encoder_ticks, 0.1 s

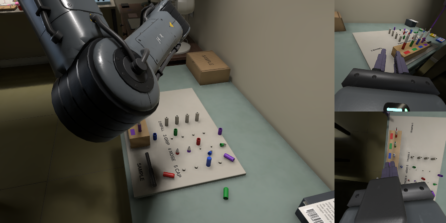R joints 25 48 -64 128 -66 -26 38, 212 -70 1023, -15 48 -86, 96 29 0, 3. L joints -36 37 -45 81 29 44 -159, 161 197 876, 80 -57 -20, -58 -82 0, 26. Torso joints 638. Base. Camera 176 -724 1409, 17 78 -60, 98 -20 0
2332,2591,1320,3504,1292,1751,2476,3,1641,2471,1539,2969,2376,2545,244,26,638,0,0,2048

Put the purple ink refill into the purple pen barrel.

2320,2590,1316,3485,1310,1746,2448,0,1640,2471,1539,2969,2376,2545,245,26,638,0,0,2048
